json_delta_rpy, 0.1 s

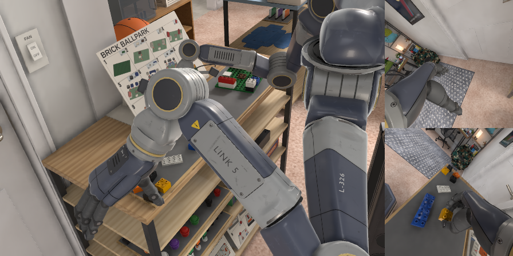R 499 -129 59, 0 -1 -100, 26 96 -1, 26, tips 15 24 124, 23 65 125, 6 66 125, -10 41 58, -21 40 53. L 401 411 296, 0 0 -100, -82 -57 0, 96, tips 15 12 123, 21 -106 124, 4 -106 125, -13 -107 122, -28 -104 102. Base. Camera 144 747 755, 27 -75 -60, -96 -28 -9

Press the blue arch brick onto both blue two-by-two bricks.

{"right": {"position": {"x": 4.2, "y": -3.6, "z": -11.0}, "grip": 0.12, "thumb": {"thumb_x": 0.8, "thumb_y": 1.0, "thumb_z": -0.9}, "ring": {"ring_x": 0.1, "ring_y": 0.6, "ring_z": -1.5}, "little": {"little_x": -0.4, "little_y": 1.0, "little_z": -0.8}}}
